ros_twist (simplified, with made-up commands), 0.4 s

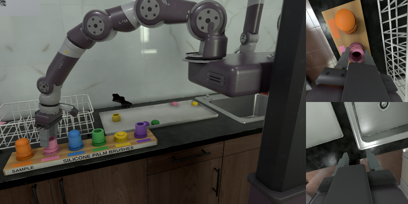R 334 -216 199, 13 -1 -99, -11 -99 0, 55. L 310 693 73, 9 19 -98, 90 -44 0, 45. Base. Camera -492 554 451, 89 -32 -31, -34 -94 -2

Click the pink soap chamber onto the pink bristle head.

right_twist: {linear: {x: -0.002, y: -0.005, z: 0.000}, angular: {x: 0.01, y: 0.00, z: 0.00}}
right_gripper: {position: 0.055}
left_twist: {linear: {x: -0.002, y: -0.002, z: -0.029}, angular: {x: 0.00, y: 0.00, z: 0.00}}
left_gripper: {position: 0.031}
cmd_vel: {linear: {x: 0.000, y: 0.000}, angular: {z: 0.000}}
